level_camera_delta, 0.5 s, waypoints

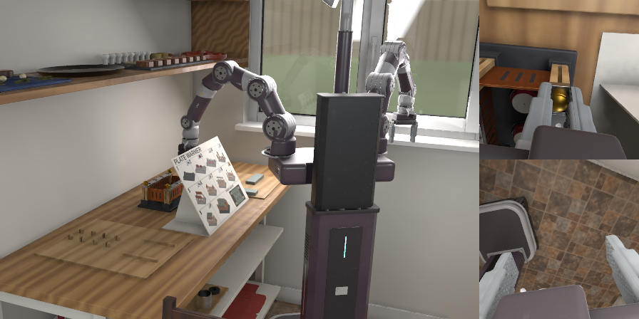R 747 482 2213, 0 100 0, 98 0 17, 94. L -198 612 2053, 0 100 0, 89 0 -46, 18. Base. Camera 717, 1 26 97, 100 -2 0

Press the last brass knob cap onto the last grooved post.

R500500500 L500497500500500500511 B500500500
